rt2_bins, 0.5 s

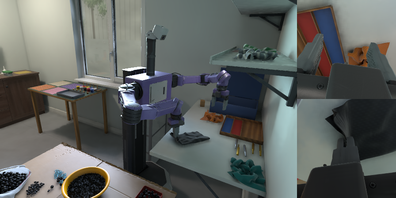R 346 -77 51, 3 7 -100, 43 90 7, 3. L 477 245 193, 0 0 -100, -99 15 0, 75. Base. Camera 887 -968 651, -62 71 -33, 75 67 2

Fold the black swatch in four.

0 132 137 139 123 131 128 239 128 128 128 128 128 128 51 128 128 128
